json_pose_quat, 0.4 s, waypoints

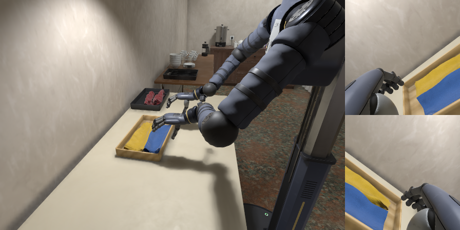R 522 -201 926, 45 3 -89, 89 6 45, 79, tips 15 -1 125, 21 96 126, 4 91 126, -13 92 123, -29 93 108. L 510 49 926, 45 2 -89, -89 -5 -45, 79, tips 15 0 125, 21 -95 126, 4 -94 126, -12 -92 123, -28 -92 108. Base. Camera 258 817 1409, 24 -86 -44, -96 -27 -1
{"right": {"position": [0.522, -0.201, 0.926], "rotation": [0.159, 0.664, 0.711, 0.168], "gripper": 0.079, "thumb": [0.015, -0.001, 0.125], "index": [0.021, 0.096, 0.126], "middle": [0.004, 0.091, 0.126], "ring": [-0.013, 0.092, 0.123], "little": [-0.029, 0.093, 0.108]}, "left": {"position": [0.510, 0.049, 0.926], "rotation": [0.166, -0.708, 0.668, -0.158], "gripper": 0.079, "thumb": [0.015, 0.000, 0.125], "index": [0.021, -0.095, 0.126], "middle": [0.004, -0.094, 0.126], "ring": [-0.012, -0.092, 0.123], "little": [-0.028, -0.092, 0.108]}, "base": [0.000, 0.000, 0.000]}

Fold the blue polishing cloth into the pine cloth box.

{"right": {"position": [0.503, -0.214, 0.943], "rotation": [0.155, 0.665, 0.712, 0.166], "gripper": 0.096, "thumb": [0.015, -0.011, 0.123], "index": [0.021, 0.106, 0.125], "middle": [0.004, 0.107, 0.125], "ring": [-0.013, 0.106, 0.122], "little": [-0.028, 0.105, 0.102]}, "left": {"position": [0.492, 0.070, 0.944], "rotation": [0.166, -0.708, 0.668, -0.157], "gripper": 0.096, "thumb": [0.015, 0.012, 0.123], "index": [0.021, -0.106, 0.125], "middle": [0.004, -0.106, 0.126], "ring": [-0.012, -0.107, 0.122], "little": [-0.028, -0.103, 0.103]}, "base": [0.000, 0.000, -0.001]}
